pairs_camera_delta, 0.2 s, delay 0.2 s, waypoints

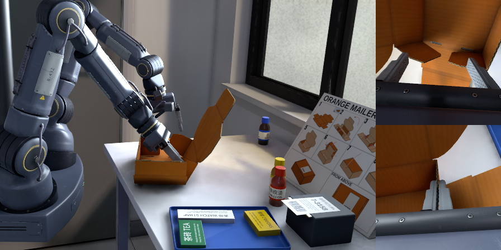R -24 107 1272, 65 75 15, -5 23 -97, 2. L -79 20 1470, 20 93 29, -98 21 -2, 99. Base. Camera 1328, 5 -96 -28

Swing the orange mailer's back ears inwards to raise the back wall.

R: position x=+0 y=+1 z=+2 rotation rx=+0.1 ry=-0.2 rz=+0.4 grip=+26 | L: position x=+5 y=+14 z=+10 rotation rx=-1.2 ry=-3.8 rz=+6.8 grip=-3 | base forward=+1 left=+0 turn_left=+0.0
